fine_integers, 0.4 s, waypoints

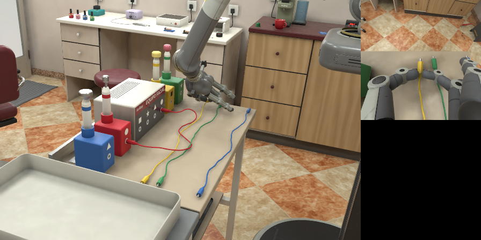R 586 -91 31, -14 -63 -76, -99 6 13, 6, tips 0 -17 158, 30 102 173, 0 12 160, -30 108 170. Camera 77 1376 651, 36 -83 -42, -91 -42 5
58597,-9087,3050,17613,-17862,4991,580,0,-1671,15793,3034,10151,17330,0,1239,16045,-3034,10797,16998

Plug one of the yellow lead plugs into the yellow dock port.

58459,-7337,7084,20865,-14738,6619,0,0,-674,15193,3034,9057,17764,0,-364,15146,-3034,9997,17498
